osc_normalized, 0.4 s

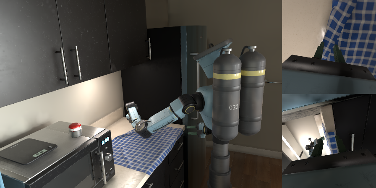R 326 56 912, 70 69 -16, -11 -13 -99, 40. L 491 450 953, 26 -19 -95, -79 -60 -10, 32. Camera -1141 861 1678, 93 -27 -26, -30 -95 -7

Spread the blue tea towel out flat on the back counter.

[0.000, 0.000, 0.000, 0.000, 0.000, 0.000, 0.26, 0.170, -0.511, -0.028, -0.070, 0.027, -0.154, 0.42]
